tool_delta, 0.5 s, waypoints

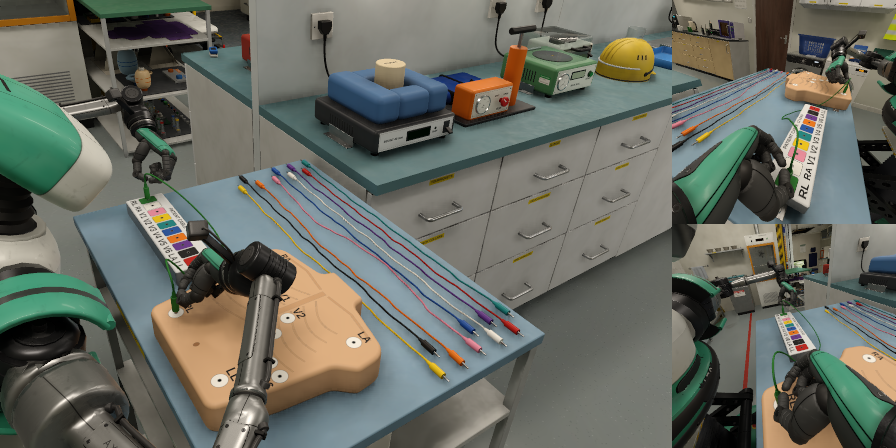R -225 586 691, -69 72 -6, -9 0 100, 0, tips 18 38 106, 19 56 108, 7 43 74, -10 40 66, -21 39 59. L -396 612 1099, -17 73 -66, -97 1 26, 0, tips 17 -38 106, 19 -56 108, 6 -43 74, -10 -40 66, -22 -39 60. Base. Camera 1523, 3 53 84, 100 -5 0

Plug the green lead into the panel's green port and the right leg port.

R505502512t500499501i500501500m500500500r500500500l499500500 L504501511t500501500i500499500m499500500r500500500l501501499 B500499500
